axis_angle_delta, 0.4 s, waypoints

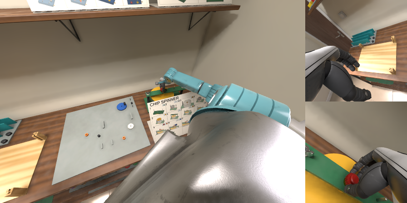R 429 -580 166, 0 0 -100, 77 -64 0, 24, tips 16 23 125, 23 64 126, 3 61 125. L 412 401 463, 0 0 -100, -97 -26 0, 60, tips 15 -9 125, 23 -84 126, 7 -85 126. Base. Head -49 48. Camera 74 -59 704, 45 -51 -74, -75 -66 0

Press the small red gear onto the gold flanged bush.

right position: 0.0 0.0 0.0; rotation: 0.76 0.65 0.05 0.2; gripper: 2.8; thumb: 0.0 -0.1 -0.1; index: 0.0 0.3 0.0; middle: 0.0 0.3 0.0
left gripper: 6.0; thumb: 0.0 0.0 0.0; index: 0.0 0.0 0.0; middle: 0.0 0.0 0.0
